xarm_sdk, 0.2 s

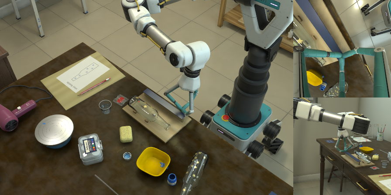R 485 -60 32, 21 0 -98, -47 88 -10, 0, tips 0 -8 166, 5 3 166, -5 2 165. Camera 1181 463 1087, -47 -48 -74, -70 72 -3
arm.set_servo_cartesian([484.5, -59.6, 31.7, -174.0, 10.3, -150.6])
arm.set_gripper_position(1)
arm.move_thumb(0.0, -7.7, 166.0)
arm.move_index(5.1, 3.3, 166.1)
arm.move_middle(-5.3, 2.4, 165.1)

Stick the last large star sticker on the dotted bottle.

arm.set_servo_cartesian([496.8, -80.7, 53.1, -174.5, 9.4, -150.7])
arm.set_gripper_position(0)
arm.move_thumb(0.0, -5.7, 166.0)
arm.move_index(3.1, 2.3, 166.1)
arm.move_middle(-4.3, 2.4, 166.1)
